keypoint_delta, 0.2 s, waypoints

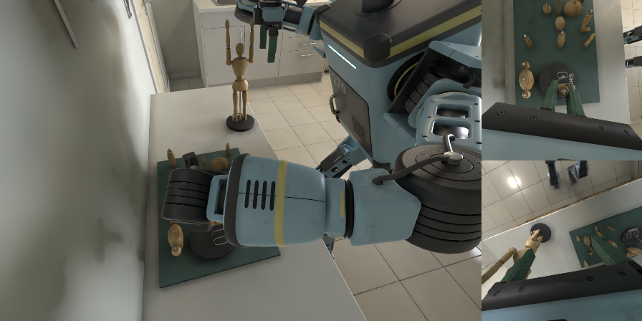R 81 258 762, 0 100 0, 13 0 -99, 110. L -75 457 308, 0 88 47, 100 0 1, 17. Base. Camera 629, 0 69 72, 100 0 0

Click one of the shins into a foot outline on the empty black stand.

R499500500 L500565501483502498517502498 B500500500
